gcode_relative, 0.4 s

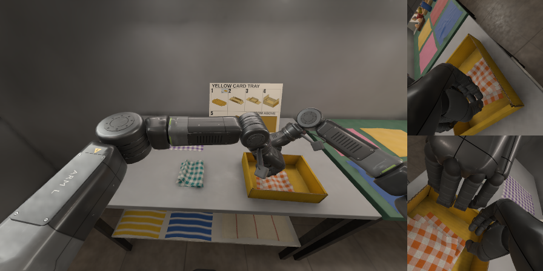R 508 -234 921, 0 0 -100, 4 100 0, 16, tips 15 31 124, 21 62 125, 4 62 126, -13 63 121, -28 65 110. L 424 -196 949, 21 9 -97, 4 99 10, 0, tips 15 -40 123, 21 -53 125, 4 -55 125, -12 -57 122, -27 -59 109. Base. Head 2 34. Camera 119 0 1357, 78 3 -62, 4 -100 0

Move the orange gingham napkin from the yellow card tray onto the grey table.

T1 G91 G1 X-0.1 Y0.1 Z-2.4 A0.0 B0.0 C0.0 S16.1
T2 G91 G1 X-1.7 Y-15.8 Z-46.5 A0.4 B-0.3 C-0.3 S3.2
T2 M100 (thumb) -1.1 3.0 1.6
T2 M100 (index) 0.1 -3.8 1.5
